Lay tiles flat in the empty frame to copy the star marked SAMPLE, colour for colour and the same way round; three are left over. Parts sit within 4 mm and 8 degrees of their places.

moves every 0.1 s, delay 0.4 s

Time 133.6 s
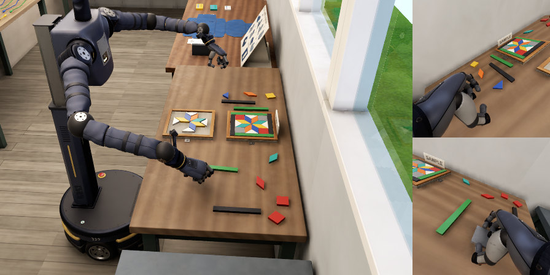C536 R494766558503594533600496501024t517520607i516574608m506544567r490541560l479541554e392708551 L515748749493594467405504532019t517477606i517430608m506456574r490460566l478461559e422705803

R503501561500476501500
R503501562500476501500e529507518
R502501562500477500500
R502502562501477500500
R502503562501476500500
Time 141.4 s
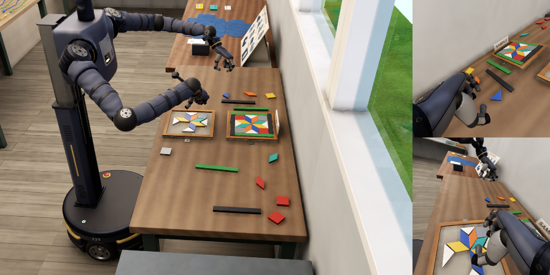C536 R487748651473593526561495579028t516517607i516577607m506544574r490540566l479539559e423717572 L528748732490594468409504541019t517477606i517430608m506456574r490460566l478461559e441705795

B539497423
B540497422
B539497424
B537497426
B534498431
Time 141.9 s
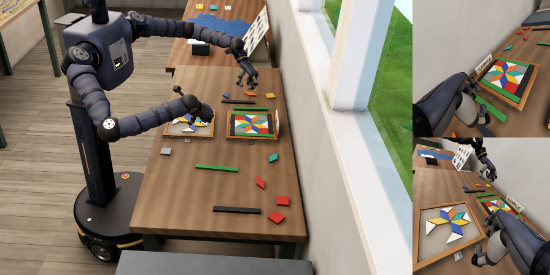C536 R493748614481593533580495560028t516517607i516577607m506544574r490540566l479539559e410717554 L553748681481594471423504564019t517477606i517430608m506456574r490460566l478461559e486705765

B531498439
B527498447
B522499456
R500500502 L500500502 B516499469
L500500503 B510499480
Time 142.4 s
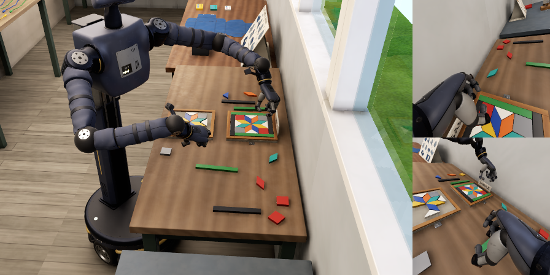C536 R488749577490593537593495537028t516517607i516577607m506544574r490540566l479539559e393717541 L565749626475594478442504582019t517477606i517430608m506456574r490460566l478461559e521705725

hold
R500500502 L500500503 B501499502
B500499512
L500501501500499500500 B500499523
L500502501 B500500533
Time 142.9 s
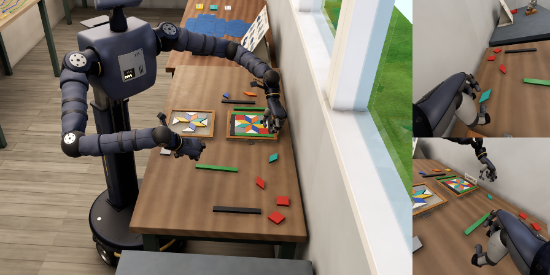C536 R485749563494593537596495527028t516517607i516577607m506544574r490540566l479539559e386717537 L565749604473594480451504587019t517477606i517430608m506456574r490460566l478461559e532705707

R501501501 B500500542
R501501502 L500501502 B500500551
R500501502500499500500 B500500559
R500501501 B500500566
L501501501 B500500571
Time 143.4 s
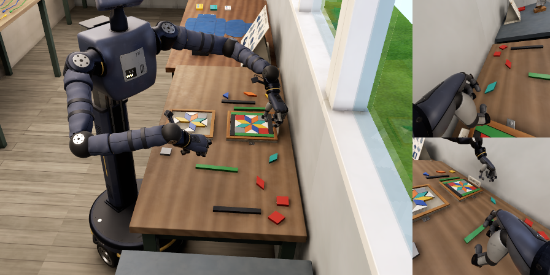C536 R494748571491593537593495536028t516517607i516577607m506544574r490540566l479539559e398718536 L570748620475594478442504582019t517477606i517430608m506456574r490460566l478461559e527705719

B500500576
R500500501 B500500579
B500500582
B500500583
B501499583
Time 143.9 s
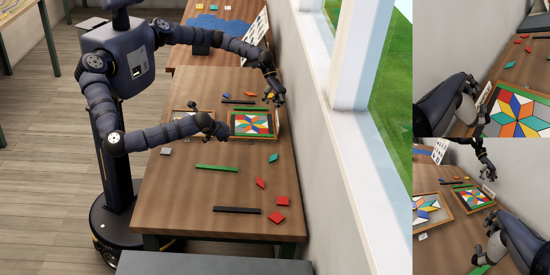C536 R513749597482593533581495559028t516517607i516577607m506544574r490540566l479539559e430718539 L575748663481594472424504565019t517477606i517430608m506456574r490460566l478461559e509705748

L499501500 B501499581
B500499579
B500499575
B500499570
B501499564
